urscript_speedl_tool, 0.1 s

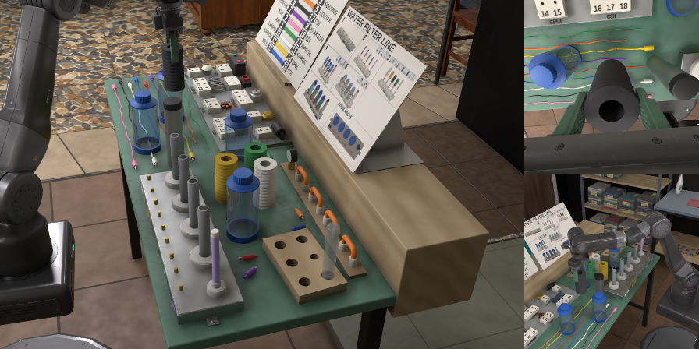R -231 679 1598, 1 100 0, 31 0 -95, 58. Base. Camera 957, 1 56 83, 100 -2 0

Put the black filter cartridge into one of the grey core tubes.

speedl(in_tool([-0.002, 0.047, -0.106, 0.00, 0.00, 0.00]), a=5)
rq_move(133)
set_base([0.000, 0.000, 0.00])
